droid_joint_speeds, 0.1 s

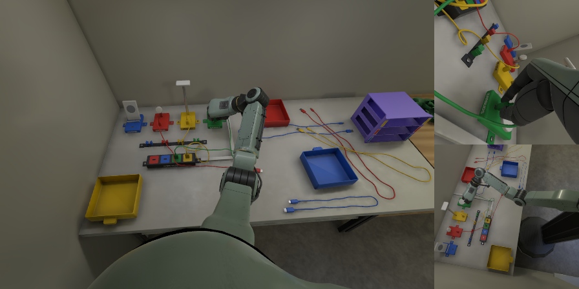R joints 32 43 61 52 -88 -105, 761 -215 51, 49 0 -87, 29 94 17, 0, tips 14 44 149, 22 70 152, 8 54 76, -14 51 67. Torso joints 547. Base. Head -17 51. Camera 101 -22 721, 60 -18 -78, -29 -96 0

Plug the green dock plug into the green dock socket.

[-0.01, -0.02, 0.01, 0.00, 0.01, 0.00, 1.00, 0.000, 0.000, 0.000, 0.000, 0.000, 0.000, 0.000, 0.000, 0.000, 0.000, 0.000, 0.000, 0.000, 0.000, 0.000, 0.00, 0.00, 0.00]
